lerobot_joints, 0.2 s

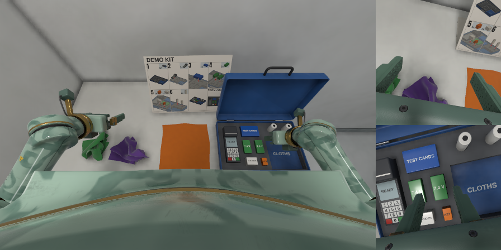R joints -21 36 2 122 55 -92 44, 312 -358 160, 34 -1 -94, 1 -100 1, 46. L joints -19 37 -3 141 41 -89 55, 353 296 276, 66 0 -75, -2 -100 -1, 109. Torso joints 517. Base. Head 0 63. Camera 84 0 734, 45 0 -89, 0 -100 0
{"right_j1.pos": -20.6, "right_j2.pos": 36.0, "right_j3.pos": 1.5, "right_j4.pos": 122.1, "right_j5.pos": 54.6, "right_j6.pos": -91.5, "right_j7.pos": 44.3, "right_grip.pos": 42, "left_j1.pos": -18.8, "left_j2.pos": 36.9, "left_j3.pos": -2.6, "left_j4.pos": 141.1, "left_j5.pos": 40.8, "left_j6.pos": -88.7, "left_j7.pos": 55.3, "left_grip.pos": 99, "t1.pos": 516.7, "forward.pos": 0.0, "left.pos": 0.0, "turn_left.pos": 0.0, "pan.pos": -0.1, "tilt.pos": 63.0}

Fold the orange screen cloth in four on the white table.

{"right_j1.pos": -18.0, "right_j2.pos": 36.4, "right_j3.pos": -2.0, "right_j4.pos": 121.9, "right_j5.pos": 55.0, "right_j6.pos": -93.6, "right_j7.pos": 43.0, "right_grip.pos": 39, "left_j1.pos": -16.3, "left_j2.pos": 37.6, "left_j3.pos": -6.0, "left_j4.pos": 139.4, "left_j5.pos": 41.6, "left_j6.pos": -90.5, "left_j7.pos": 53.3, "left_grip.pos": 90, "t1.pos": 516.7, "forward.pos": 0.0, "left.pos": 0.0, "turn_left.pos": 0.0, "pan.pos": -0.1, "tilt.pos": 63.0}
